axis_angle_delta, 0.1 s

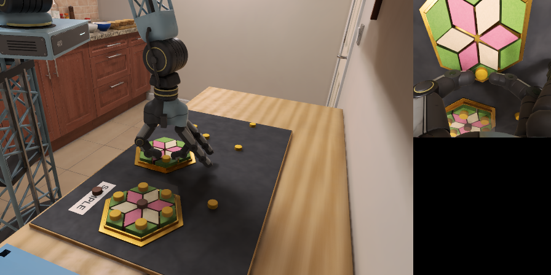R 536 -323 44, 0 0 -100, 100 0 0, 24, tips 0 -25 158, 30 120 160, 0 22 160, -30 115 165. Camera 610 -1038 478, 4 89 -46, 100 -2 5

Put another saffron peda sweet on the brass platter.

position: 0.0 0.0 0.3; gripper: 2.4; thumb: 0.0 0.1 0.0; index: 0.0 0.3 -0.3; middle: 0.0 0.0 0.0; ring: 0.0 0.8 -0.7
